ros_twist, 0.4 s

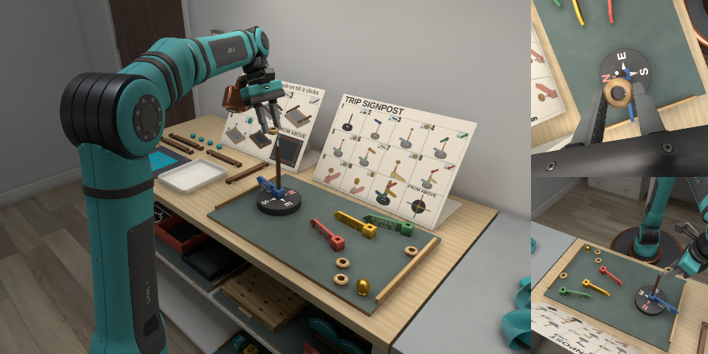R 594 313 247, 2 -38 -92, -100 -4 0, 31. Camera 40 -519 624, 47 75 -47, 83 -55 -3

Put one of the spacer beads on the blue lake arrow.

twist: {linear: {x: 0.001, y: -0.041, z: -0.010}, angular: {x: 0.00, y: 0.00, z: 0.00}}
gripper: {position: 0.020}
